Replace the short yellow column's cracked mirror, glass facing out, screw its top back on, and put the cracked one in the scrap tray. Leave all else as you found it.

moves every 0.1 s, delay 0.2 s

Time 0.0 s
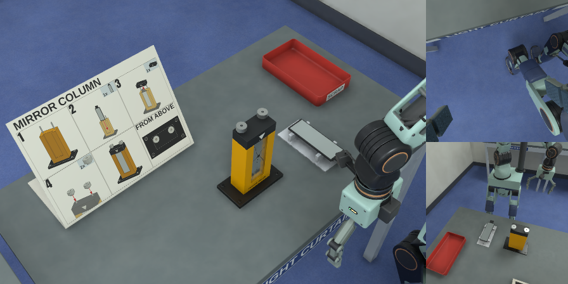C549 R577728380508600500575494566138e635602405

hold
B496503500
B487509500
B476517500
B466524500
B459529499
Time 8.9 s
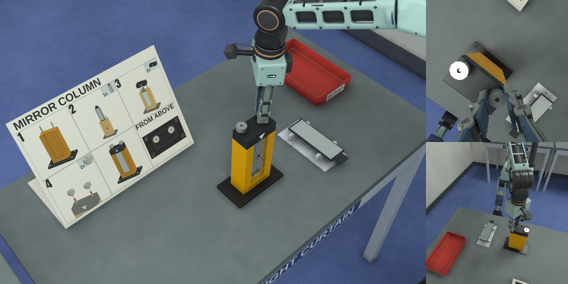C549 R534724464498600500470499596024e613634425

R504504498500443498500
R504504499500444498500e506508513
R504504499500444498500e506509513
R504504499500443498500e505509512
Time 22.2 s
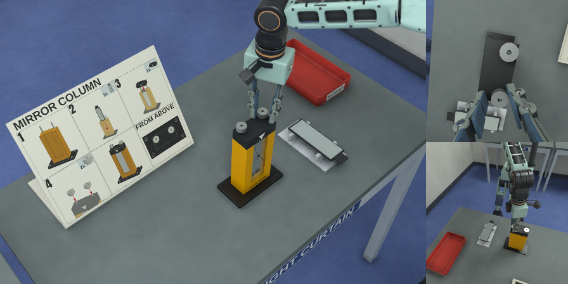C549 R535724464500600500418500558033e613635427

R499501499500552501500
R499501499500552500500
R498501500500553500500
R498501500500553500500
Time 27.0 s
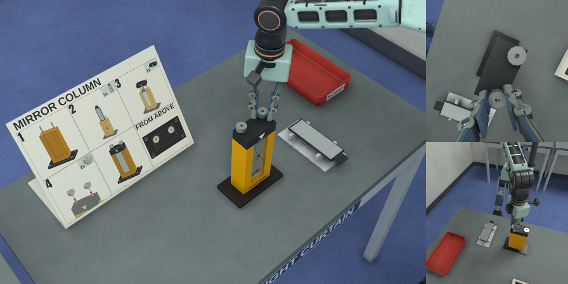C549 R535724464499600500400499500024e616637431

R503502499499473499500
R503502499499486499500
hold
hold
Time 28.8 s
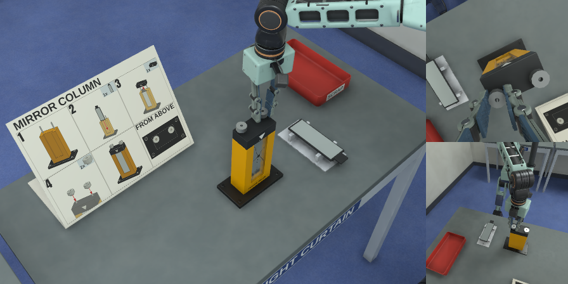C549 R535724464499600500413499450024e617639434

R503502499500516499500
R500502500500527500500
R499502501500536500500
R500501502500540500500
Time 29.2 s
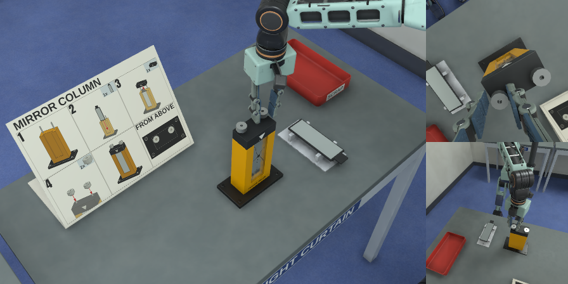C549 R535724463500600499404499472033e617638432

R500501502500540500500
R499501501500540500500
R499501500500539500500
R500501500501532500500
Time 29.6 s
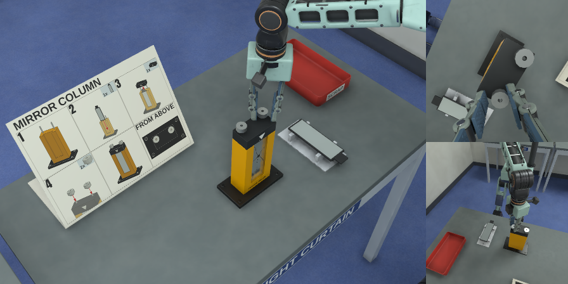C549 R535724463500600499403500524033e615636430

R501501501501521500490
R500501500500504500467
R500501500500487500500
R502501498500472499500
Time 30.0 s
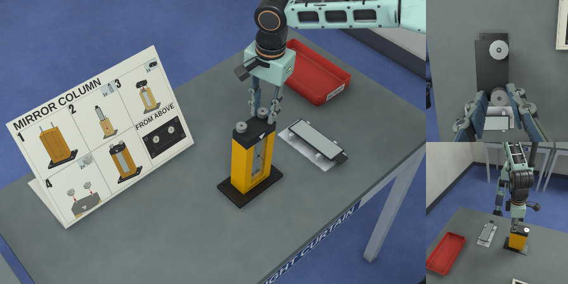C549 R535724464499600500420500560030e614635428

R503501498500463499500
R503501497500459499500
R503501497499459499500e505506510
R503501497499458498500
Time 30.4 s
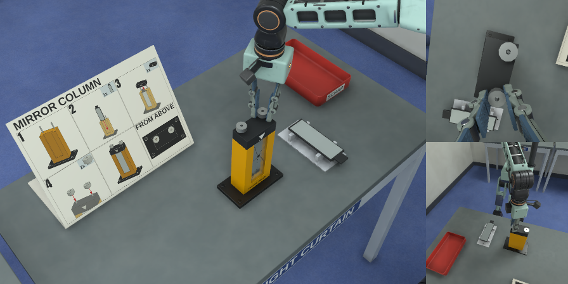C549 R535724464499600500402499522024e615636430

R503501498499459498500
R503502498499467499500
R504502498499476499500
R504502498500486499500
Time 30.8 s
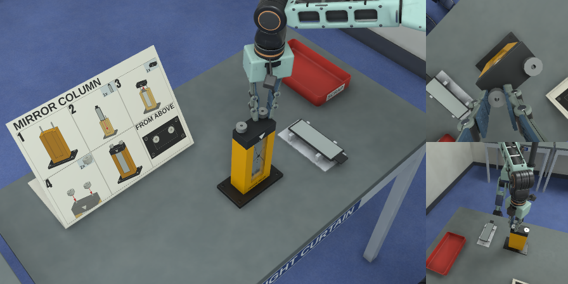C549 R534724464499600500406499465024e617639433

hold
hold
R503500498499499498500
R504499498
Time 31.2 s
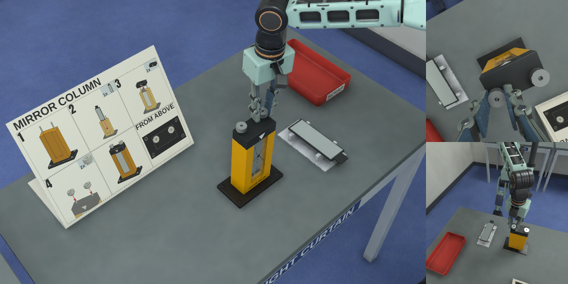C549 R534724464498600500413499450024e617639433

R504498498
R504497498
hold
hold
hold
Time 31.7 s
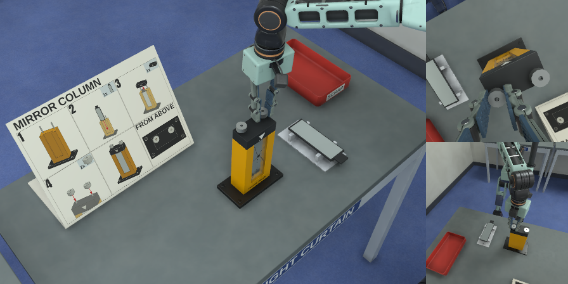C549 R534724464499600500413499450024e617639433

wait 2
R504499498
R504501498500501499510
R504501498499507499509
R503501498499517499500
R499501499500533500500
R499501500500547500500
R500501501500554500500
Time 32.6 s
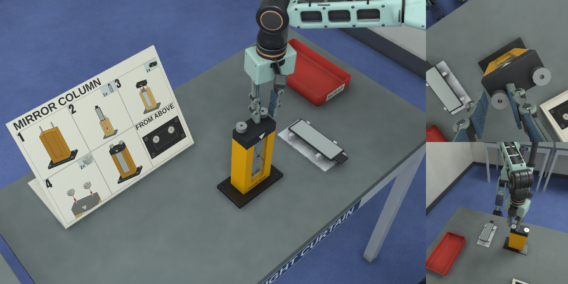C549 R536724463499600499405499468033e616637432

R499501500500556500500
R499501499500556500500
R500501500500555500500e497496493
R500501500501555500500
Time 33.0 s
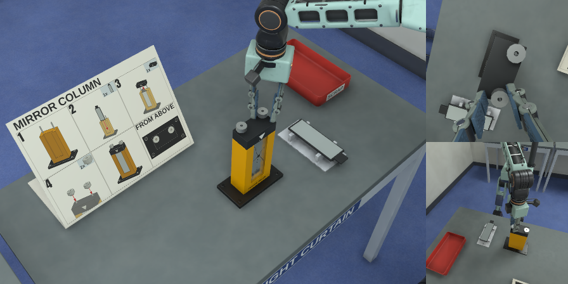C549 R535724463500600499416500555033e614635428

R500501500501556501500
R498501499500555501500
R498501500500555501500
R498500500500555500500
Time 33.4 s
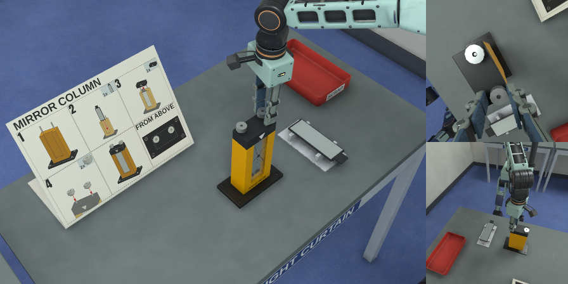C549 R536724463499600500474500596033e612633424

R499500499500556500500
R499500500500556500500
R500500500500554501500
R500500501500540501500
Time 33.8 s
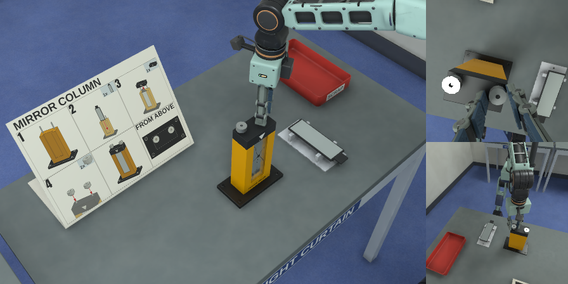C549 R535724463500600500562500578033e609632419

R500500500500524500467
R500500500500504500500
R500500500500486500500
R501500501501467499500
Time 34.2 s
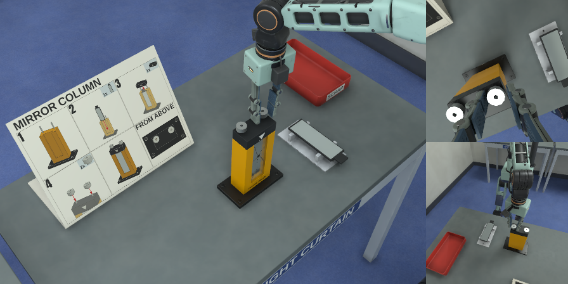C549 R535724463500600500588500548031e608631417

R500500501501452499500
R500500500500445500500
R500500500500444500500
R499500499500444499500e507505513
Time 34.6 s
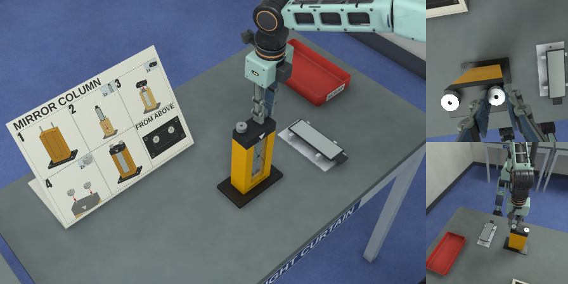C549 R536724464500600500550500587024e610632420

R499500499500444499500
R499500498500444499500
R499500497500445499500
R500501497500444500500
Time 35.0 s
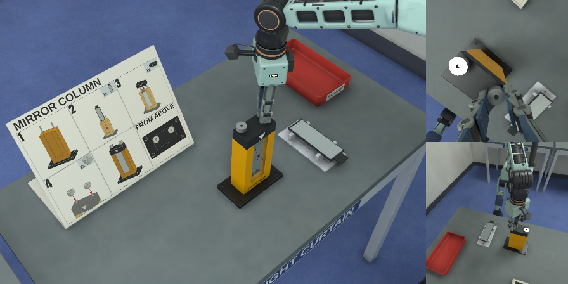C549 R535724464500600500460500592024e613634426

R500501496499444500500
R501501495499444499500
R501501495499444499500
R502501495499445499500
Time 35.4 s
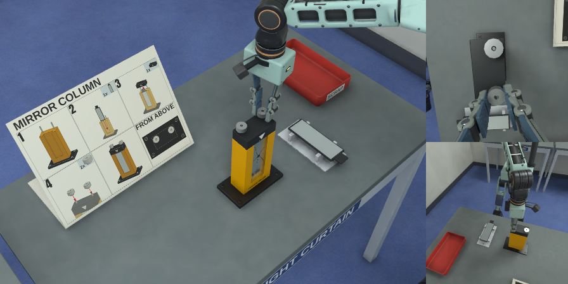C549 R535724465499600500409499541024e615636429

R503501495499446498500
R503501495499459498500
R504501495499475498500e503506507
R505501495499487499500e503504505
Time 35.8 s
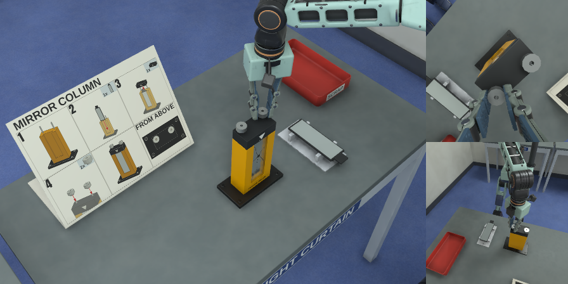C549 R534724465499600501407499464024e616638433

hold
hold
hold
R505500496
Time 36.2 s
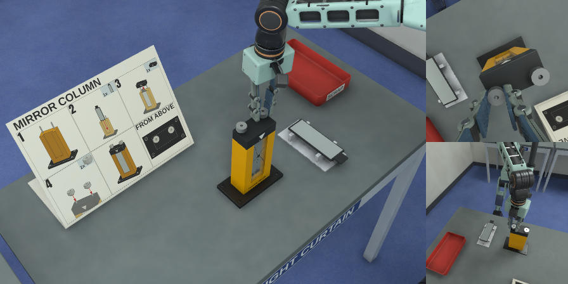C549 R534724465498600501414499449024e617639434

R505498496
hold
R505497495
hold
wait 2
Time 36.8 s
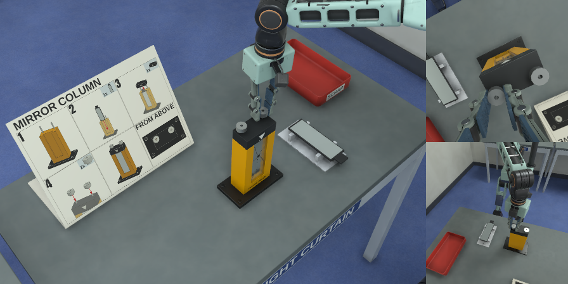C549 R534723465498600501414499449024e618639434

hold
hold
R503489494499502498500
R499481489499506498500
R487484475499516499500
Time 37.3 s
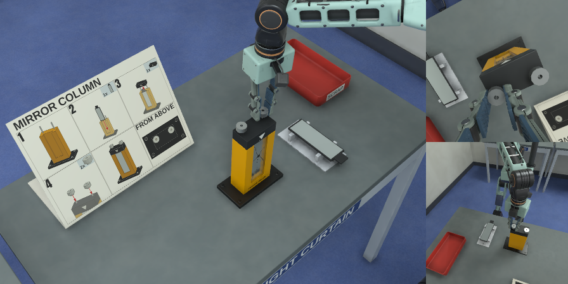C549 R534722465499600501413499450024e617639433

R473493467500528500500
R465500460500534500500
R464501458500535500500
R465502458500536501500
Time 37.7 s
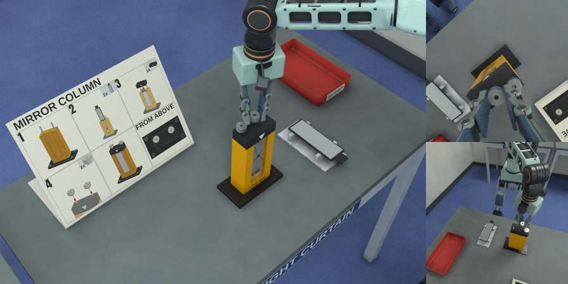C549 R525718451500600500401500484024e609638426

R466505461500536501500
R471512467500536501500
R477522473500536501500
R484534482500536501500
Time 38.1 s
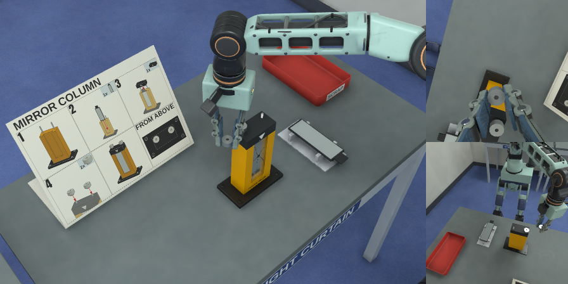C549 R510721434500600500407501537024e596643416

R491544490500536501500
R496551497500536501500
R499554500500535501500
R500555500500534501500
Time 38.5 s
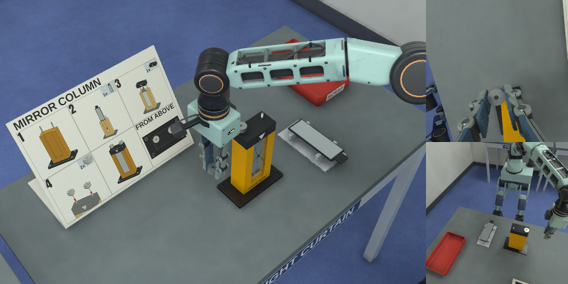C549 R506742429500600500445500584024e590649412

R500554500500534501500
R499554501500534501500e490523501
R499552501501533501500e489526501
R500545500501526501500e490523500
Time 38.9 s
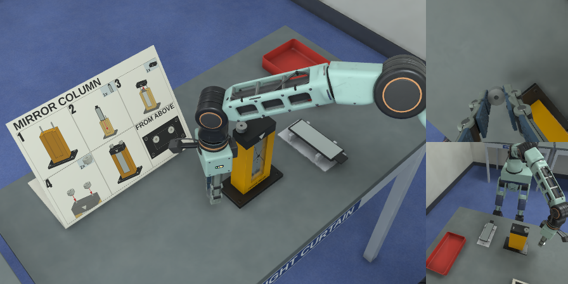C549 R506763429500600500487500599024e585658413

R500534500500517501500e493517498
R500523501500508501500e494514500
R499515500e497510501
R500507500e497505500
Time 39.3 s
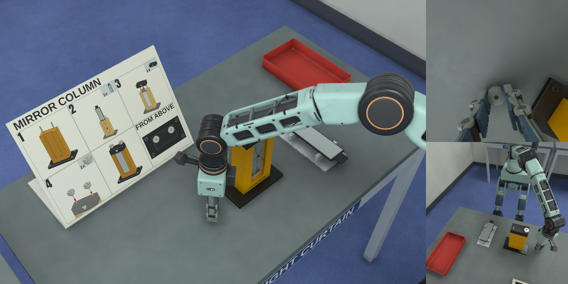C549 R506779429500600500515500599024e582667412

R500505499500500500500
hold
hold
R499501500
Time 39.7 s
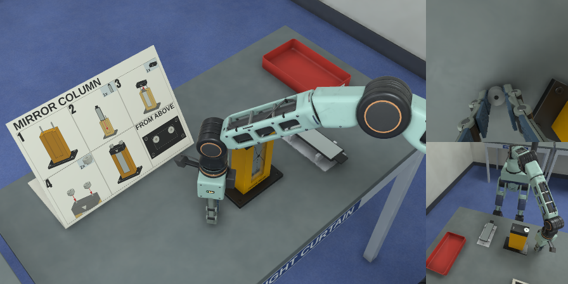C549 R506779429500600500515500599024e582668412

hold
hold
R500501500
R500500500
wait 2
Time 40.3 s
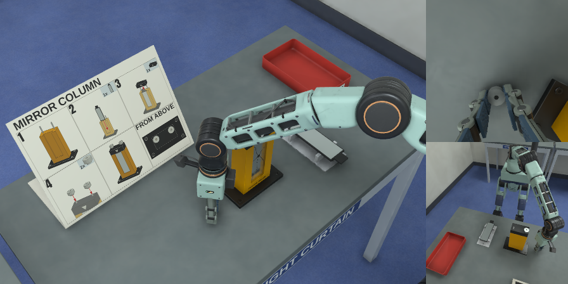C549 R506779429500600500515500599024e582668412

hold
hold
R500500500500500500518
hold
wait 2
